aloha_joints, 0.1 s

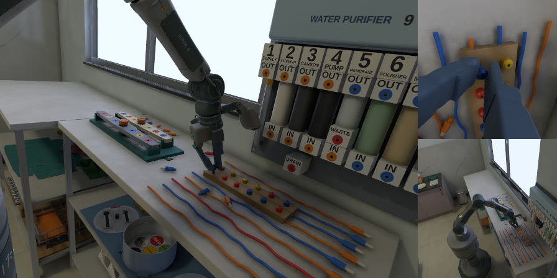R joints -7 38 97 -6 28 105, 678 62 882, 29 -2 -96, 95 -6 29, 12. Torso joints 134. Base. Camera 292 -493 1197, 50 80 -33, 87 -48 15
[-0.114, 0.662, 1.687, -0.103, 0.496, 1.826, 0.14, 0.134, 0.000, 0.000, 0.000]

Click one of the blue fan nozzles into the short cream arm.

[-0.148, 0.606, 1.686, -0.093, 0.555, 1.814, 0.08, 0.134, 0.000, 0.000, 0.000]
